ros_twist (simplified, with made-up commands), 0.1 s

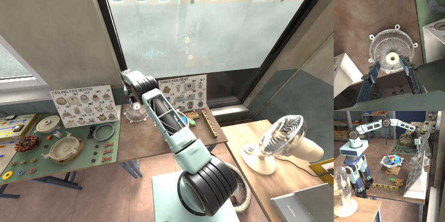R 694 254 126, 10 -2 -99, 7 100 -2, 68. Base. Camera -3 122 789, 65 -12 -75, -18 -98 0

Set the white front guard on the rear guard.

twist: {linear: {x: 0.021, y: 0.020, z: -0.031}, angular: {x: -0.01, y: -0.05, z: 0.12}}
gripper: {position: 0.068}
cmd_vel: {linear: {x: 0.000, y: 0.000}, angular: {z: 0.00}}
